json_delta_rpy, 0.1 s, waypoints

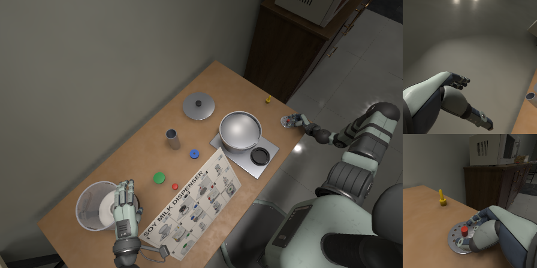R 323 -528 16, 72 27 -64, 35 -94 -1, 22, tips 13 15 105, 13 63 106, 5 36 62, -9 34 55. L 520 243 414, 54 -46 -70, -59 38 -71, 81, tips 13 10 103, 18 -89 104, 3 -89 105, -11 -90 102. Base. Camera 314 165 1030, 29 -29 -91, -75 -66 -3

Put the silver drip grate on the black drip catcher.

{"right": {"position": {"x": 0.5, "y": 0.0, "z": 0.8}, "rotation": {"roll": -0.2, "pitch": 0.2, "yaw": 0.1}, "thumb": {"thumb_x": -0.1, "thumb_y": 1.0, "thumb_z": -1.0}, "index": {"index_x": 0.0, "index_y": -1.5, "index_z": 0.0}, "middle": {"middle_x": 0.8, "middle_y": 0.6, "middle_z": 0.4}, "ring": {"ring_x": 0.0, "ring_y": -0.8, "ring_z": 0.1}}, "left": {"position": {"x": -0.1, "y": -0.2, "z": 0.4}, "rotation": {"roll": -0.1, "pitch": 0.6, "yaw": -0.3}}, "base": {"forward": -0.2, "left": 0.2, "turn_left": 0.0}}
